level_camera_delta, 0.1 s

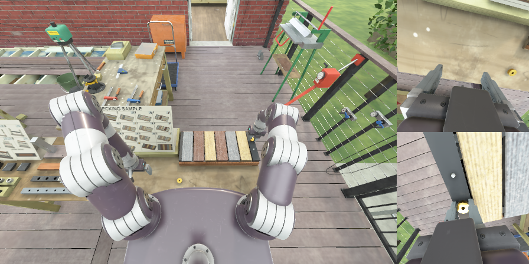R 356 806 507, 0 100 0, -100 0 8, 27. L -315 767 269, 0 100 1, 100 0 1, 94. Base. Head 0 55. Camera 882, 0 82 57, 100 0 0

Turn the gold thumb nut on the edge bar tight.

R500500500501500500515 L500500500500500500501 B500500500 E500500
